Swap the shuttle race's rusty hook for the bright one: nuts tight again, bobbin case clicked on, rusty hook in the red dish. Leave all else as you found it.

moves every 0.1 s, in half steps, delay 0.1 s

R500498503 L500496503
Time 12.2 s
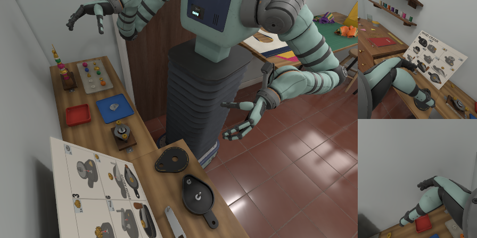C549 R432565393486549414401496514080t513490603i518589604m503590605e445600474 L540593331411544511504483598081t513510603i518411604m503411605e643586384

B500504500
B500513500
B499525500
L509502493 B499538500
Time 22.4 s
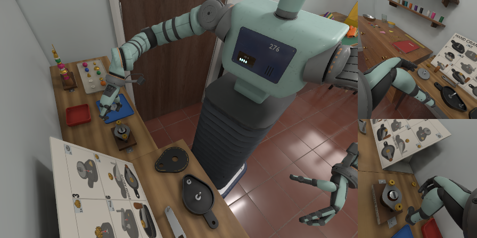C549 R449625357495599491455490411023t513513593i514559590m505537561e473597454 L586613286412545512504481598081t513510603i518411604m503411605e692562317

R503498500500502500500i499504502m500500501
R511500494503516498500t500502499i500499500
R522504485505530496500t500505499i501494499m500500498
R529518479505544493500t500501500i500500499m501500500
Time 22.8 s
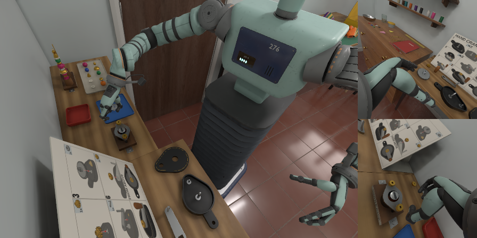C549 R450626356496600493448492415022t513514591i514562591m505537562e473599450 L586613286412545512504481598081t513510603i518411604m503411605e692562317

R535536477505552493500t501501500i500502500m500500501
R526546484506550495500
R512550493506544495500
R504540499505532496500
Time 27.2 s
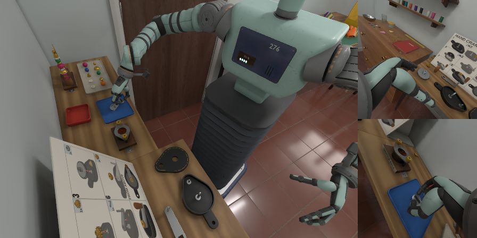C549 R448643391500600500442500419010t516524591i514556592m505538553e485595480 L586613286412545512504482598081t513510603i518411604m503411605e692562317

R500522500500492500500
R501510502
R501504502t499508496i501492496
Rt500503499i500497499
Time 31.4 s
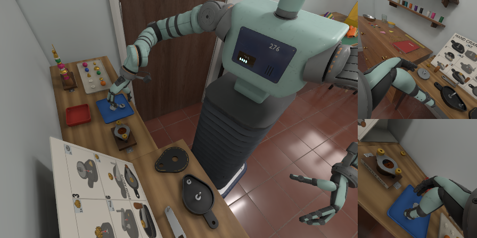C549 R451632377501600500412501452042t513507604i520562605m506562605e477600462 L586613286412545512504482598081t513510603i518411604m503411605e692562317

R525496406501544502500t500512500i500497500
R526494408501544502500t500502500i500497500m500497500
R526494410498544501500t501509499i500494499m500494499
R524498414498544501500t500503500i501500500m500499500
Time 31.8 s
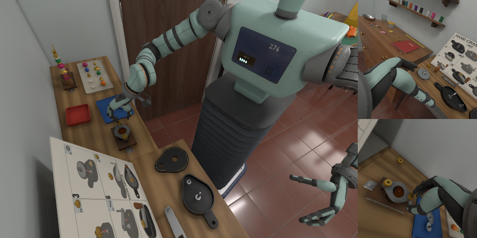C549 R456632358501600500402501480030t513516605i520558605m506559605e477607439 L586613286412545512504481598081t513510603i518411604m503411605e692562317

R520502428500538503500t500508499i500498499m500497499
R514508448501532502500t499500500i500503500m500503500
R509514473500524500500
R505516491498516501500t500501501i500499501m500498501
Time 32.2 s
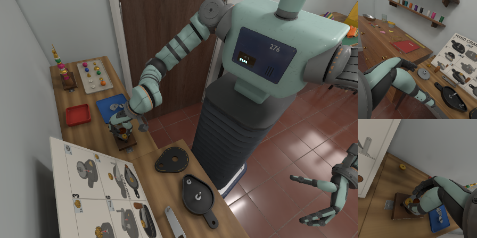C549 R460633343501600501400500507023t513521604i520557605m506557605e484611414 L586613285412545512504481598081t513510603i518411604m503411605e692562317

R500512500t500504500i500497500
R498506504i500496500m500496500
R500502503t500505500i500495500m500495500
R500502503t500504500i500496500m500495500
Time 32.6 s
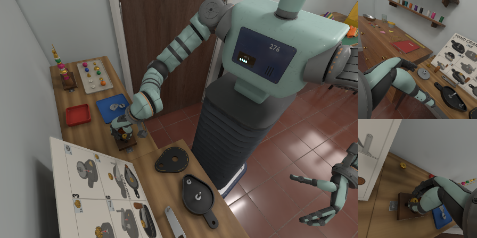C549 R460636342500600500401500512018t513524604i520555605m506555605e486612412 L586613286412545512504481598081t513510603i518411604m503411605e692562317

Rt500499500i500495500m500495500
Ri500495500m500495500
Rt500508498i499497499m500497498
Rt501517495i499495498m499494497
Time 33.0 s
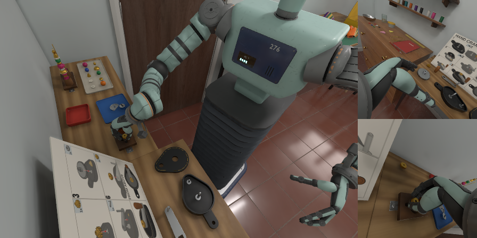C549 R460637342500600500401500512014t513524604i520549605m506551606e486612412 L586613286412545512504481598081t513510603i518411604m503411605e692562317

Rt501516495m499495497
R501498504
Rt500516495i499497499m500492496
R498498504t500517494i499496498m500490495
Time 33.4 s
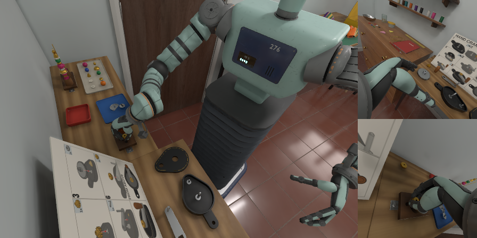C549 R461637342500600500401500512008t515528604i519546604m505552605e486612412 L586613285411545512504481598081t513510603i518411604m503411605e692562317

Rt500519493i499495498m500489495
Rt499520492m499488495
Rt499521491i499495498m499487494
hold
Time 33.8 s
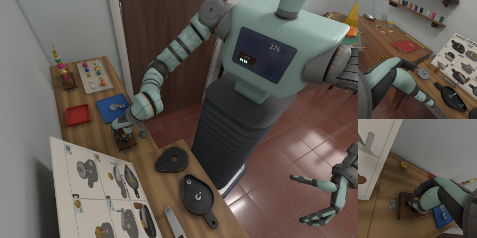C549 R460637342500600500401500512005t516530604i519545603m505551605e486612412 L586613286412545512504481598081t513510603i518411604m503411605e692562317

R499498506500486500500t497518492
R498498507500470500500
R498498507499462498500t495517493m499487494
R498496507499456498500
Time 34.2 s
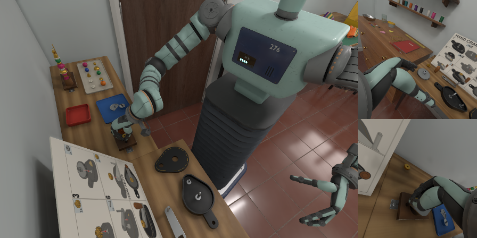C549 R460637342500600500400500494001t518533603i518544603m505549604e481609417 L586613286412545512504481598081t513510603i518411604m503411605e692562317

R498496507500450500500t497519492i500495498m499489495
R498498507500446500500
R499498508500438500500
R499496508500428500500i499494498m501490496
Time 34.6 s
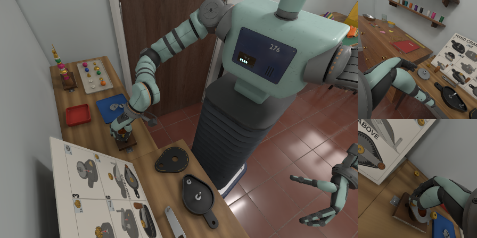C549 R460637342500600500411500454000t521538602i520545603m504546604e475604427 L586613285412545512504481598081t513510603i518411604m503411605e692562317

R501496507499414498500t494513494m501491496
R499496506499398498500t493511495i498493498m500492497
R498496507500390500500t493509497m499493497
R496498508500390500500t492506498i499494498m499494498
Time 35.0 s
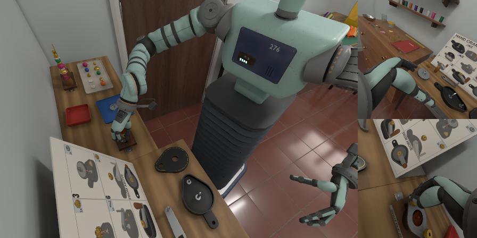C549 R461637342500600501465501406000t524540601i519546605m505545604e470597437 L586613286411545512504481598081t513510603i518411604m503411605e692562317

R495498507499392498500t491503499i499495498m500496498
R492498506497390500500t490500500i500496499m501497499
R491498505497390500500t489497501i499497499m501498499
R491498505499390498500t489496502i500498499m500499500
